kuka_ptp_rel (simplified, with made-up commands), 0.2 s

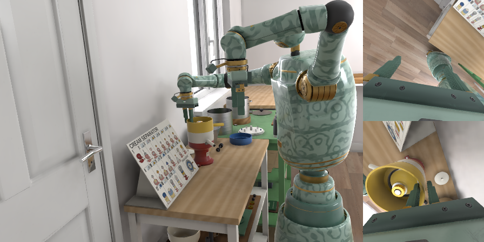R joints 86 47 -72 85 -139 121 118, 550 -302 223, -3 2 -100, 84 -55 -4, 20. L joints 8 138 5 111 164 -91 45, 391 380 424, 0 0 -100, 0 -100 0, 110. Torso joints 287. Base. Camera 554 1473 662, 2 -97 -24, -100 0 -8

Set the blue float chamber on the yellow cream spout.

R: PTP_REL {A1 0.63, A2 -0.03, A3 -0.16, A4 -0.10, A5 0.06, A6 0.54, A7 -0.29}
